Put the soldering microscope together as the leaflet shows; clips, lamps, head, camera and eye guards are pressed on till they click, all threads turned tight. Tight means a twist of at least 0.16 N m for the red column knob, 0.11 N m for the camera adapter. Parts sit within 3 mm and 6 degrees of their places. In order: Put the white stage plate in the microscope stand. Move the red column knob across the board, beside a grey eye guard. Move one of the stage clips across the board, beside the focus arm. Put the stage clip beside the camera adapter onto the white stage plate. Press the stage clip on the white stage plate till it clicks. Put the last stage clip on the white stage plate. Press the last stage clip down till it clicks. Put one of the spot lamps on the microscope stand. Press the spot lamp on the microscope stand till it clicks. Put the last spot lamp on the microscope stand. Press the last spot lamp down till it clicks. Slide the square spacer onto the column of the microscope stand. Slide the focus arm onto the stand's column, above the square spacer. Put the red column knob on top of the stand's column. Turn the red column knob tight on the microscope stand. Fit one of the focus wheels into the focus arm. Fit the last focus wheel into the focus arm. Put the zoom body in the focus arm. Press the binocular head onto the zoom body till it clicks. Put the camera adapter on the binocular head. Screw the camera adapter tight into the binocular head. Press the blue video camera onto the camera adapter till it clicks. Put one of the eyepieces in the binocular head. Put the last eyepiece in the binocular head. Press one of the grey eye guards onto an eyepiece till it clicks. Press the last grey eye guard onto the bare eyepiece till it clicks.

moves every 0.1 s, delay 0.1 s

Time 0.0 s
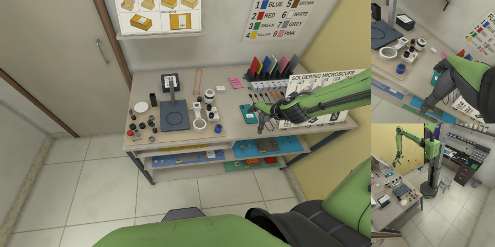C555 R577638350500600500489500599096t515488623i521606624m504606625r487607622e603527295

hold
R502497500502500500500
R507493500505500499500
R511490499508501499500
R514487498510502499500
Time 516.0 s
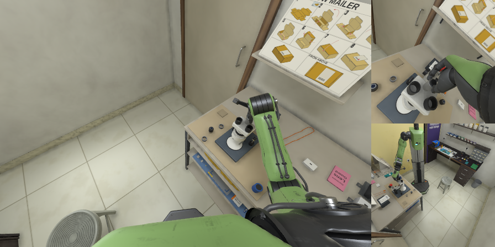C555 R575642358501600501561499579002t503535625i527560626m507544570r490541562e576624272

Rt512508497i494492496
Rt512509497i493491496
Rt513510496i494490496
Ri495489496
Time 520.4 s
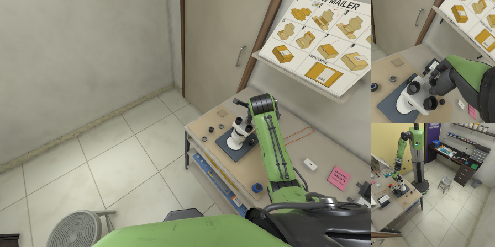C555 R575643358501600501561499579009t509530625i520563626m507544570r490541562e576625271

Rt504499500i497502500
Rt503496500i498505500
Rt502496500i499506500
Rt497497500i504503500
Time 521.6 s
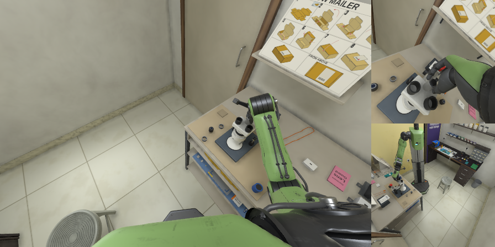C555 R575643358501600501561499579001t501536625i529559625m507544570r490541562e576625272

Rt511507499i495492497
Rt512507498i494492496
Rt512507497i493492496
Rt513508497i493492496
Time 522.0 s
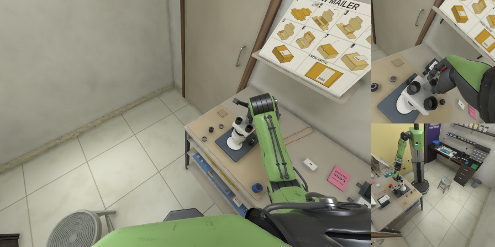C555 R575643358501600501561499579003t502534625i527560625m507544570r490541562e576625272

Rt514509497i493491496
Rt515510498i494491497
Ri496490497
Rt509498501i497502500
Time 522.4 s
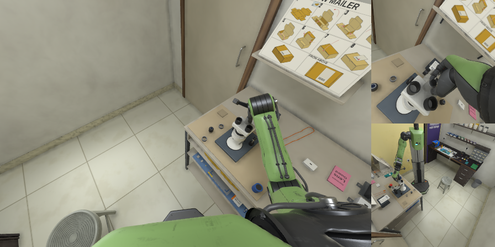C555 R575643358501600501561499579007t506532624i518563625m507544570r490541562e575625271

Rt506495500i499504500
Rt504492500i499507500
Rt501495500i502505500
Rt493498500i507501500
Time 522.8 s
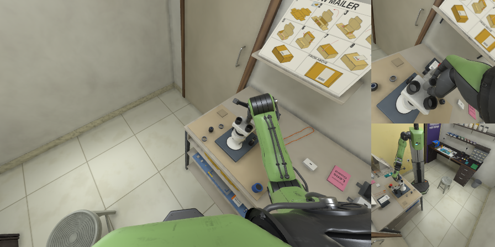C555 R575643358501600500561499579014t514527624i515567625m507544570r490541562e576625271

Rt487503500i512496500
Rt485507500i514493500
Rt490509500i509492500
Rt499510500i501491499
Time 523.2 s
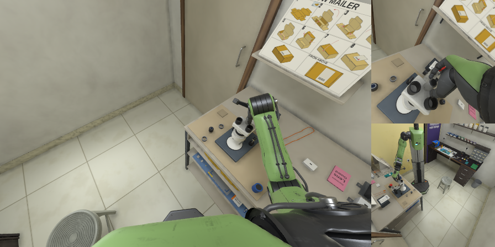C555 R575643358501600501561499579013t502527624i527566625m507544570r490542562e576625272

Rt508512499i495488497
Rt511513499i493487497
Rt511507500i495492498
Ri495492497
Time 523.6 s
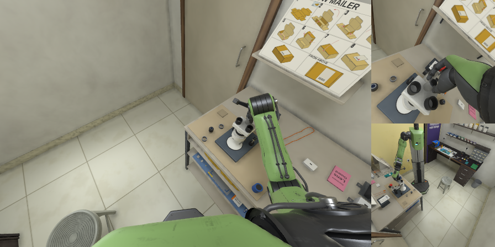C555 R575643358501600501561499579000t502536624i528558625m507544570r490541562e576624271

Rt511506499i495492497
Rt511506498i494492496
Rt513506497i493492496
Rt513507497i493492496
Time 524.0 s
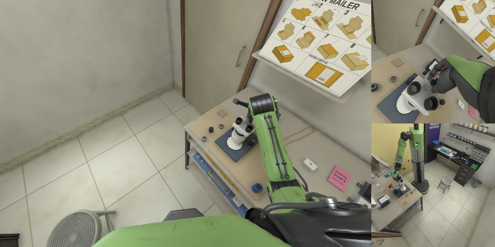C555 R575643358501600501561499579002t503535624i526559625m507544570r490541562e576625271

Rt515509497i494491496
Ri495491497
hold
Rt508509498i498491497
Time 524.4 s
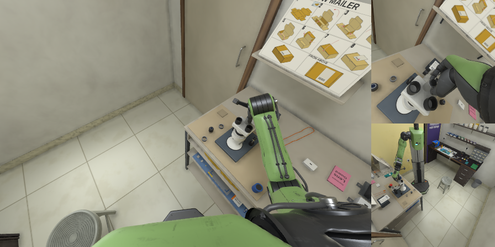C555 R575643358501600500561499579008t507531624i518563625m507544570r490541562e576625271

Rt506500500i499499499
Rt504493501i499506500
hold
Rt503495500
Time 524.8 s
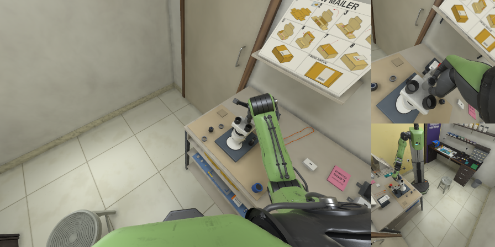C555 R575643358501600500561499579010t512530624i515565625m507544570r490541562e576625272

Ri500502500
hold
hold
Rm500500502r500500501
Rt500499500m500499504r500499504
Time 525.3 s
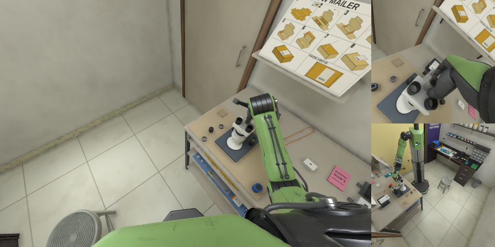C555 R575643358501600501561499579017t515525624i515570625m507544570r490541562e576625272

hold
R500498500m499500502
R499490500500501500500m499500501
R499481499
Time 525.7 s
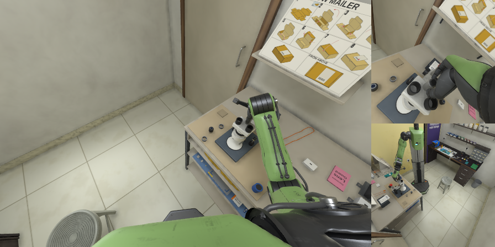C555 R575642358501600500561499579018t515524624i515570625m506544573r490540566e576624272

R497474497500501499500m500500501
R494475491500499498500
R489489481499492496500
R484505473498487495500
